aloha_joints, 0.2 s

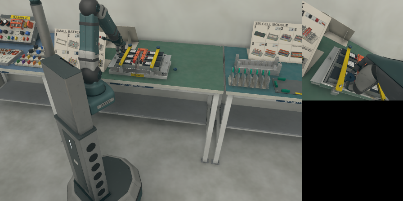R joints -29 11 131 0 15, 457 249 1034, -5 15 -99, 95 30 0, 12, tips 16 29 124, 16 67 125, 7 45 63. Torso joints 683. Base. Camera -554 -1099 1947, 54 56 -63, 71 -70 -1
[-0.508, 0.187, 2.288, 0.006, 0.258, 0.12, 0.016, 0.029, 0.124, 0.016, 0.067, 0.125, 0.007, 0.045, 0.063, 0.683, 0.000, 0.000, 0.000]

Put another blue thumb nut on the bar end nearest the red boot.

[-0.508, 0.191, 2.284, 0.008, 0.258, 0.00, 0.017, 0.040, 0.121, 0.017, 0.056, 0.122, 0.007, 0.045, 0.063, 0.683, -0.005, 0.000, 0.002]
